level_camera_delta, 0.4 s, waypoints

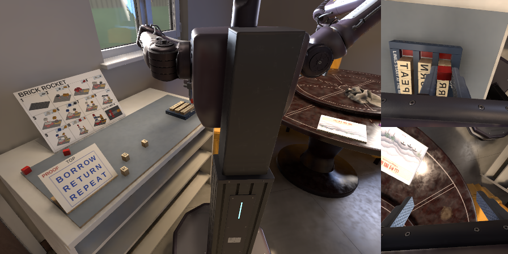R 604 304 967, 0 100 0, -100 0 -3, 110. L 12 497 1104, -1 100 0, 83 0 -55, 24. Base. Camera 582, -1 53 85, 100 1 0

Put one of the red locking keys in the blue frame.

R500500500 L511506510501501500476 B500500500
